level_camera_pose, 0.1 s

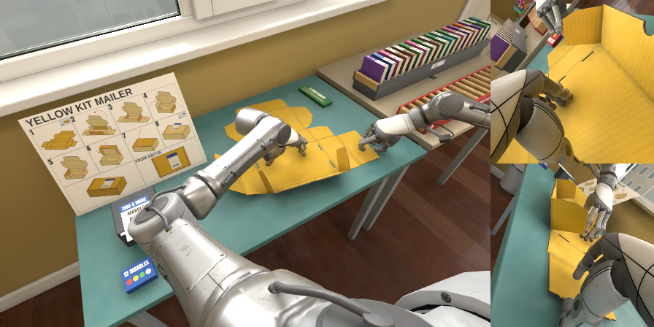R 373 640 602, -26 96 11, -96 -26 -6, 17, tips 16 30 121, 17 79 124, 7 47 80, -11 44 72. L 93 634 580, -3 99 15, -92 4 -38, 104, tips 9 10 133, 25 -114 134, 7 -113 136, -11 -113 131. Base. Camera 649, -5 75 66, 100 7 0
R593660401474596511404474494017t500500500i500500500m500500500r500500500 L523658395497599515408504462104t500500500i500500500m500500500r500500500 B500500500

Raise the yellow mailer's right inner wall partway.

R591660400473596511404473494018t500498501m500499500 L523663395498599513408503462090t503477504i500501500m500511503
